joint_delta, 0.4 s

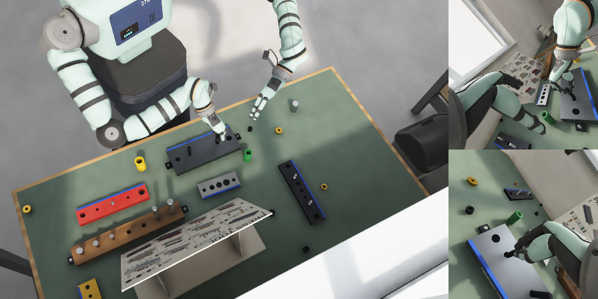R joints 58 22 -66 102 59 -114 119, 452 9 76, 0 -1 -100, 100 -3 0, 2, tips 13 32 104, 20 44 105, 5 50 106. L joints 60 58 -53 90 135 -56 -28, 515 124 208, -1 -37 -93, -34 88 -35, 81, tips 13 10 103, 18 -89 104, 3 -90 105. Torso joints 325. Base. Camera 896 -439 1229, -30 33 -89, 68 73 4

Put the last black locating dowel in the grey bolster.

R496491480511456480524498t501511496i500496498m500492496 L500500500500500500500500
